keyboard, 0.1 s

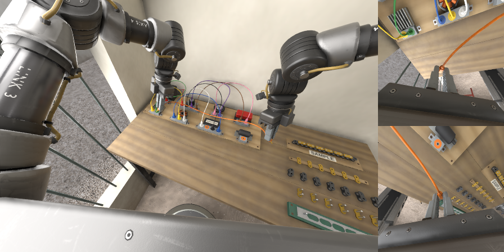R 308 399 271, 15 96 -25, 86 0 51, 11. L -135 399 440, -25 95 -17, 60 1 -80, 11. Base. Camera 578, 0 78 63, 100 0 0

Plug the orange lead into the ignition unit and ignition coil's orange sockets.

R> d6 r3 w4 i4 e2 j2 x11 L> d18 r3 s3 i3 q4 l3 x11
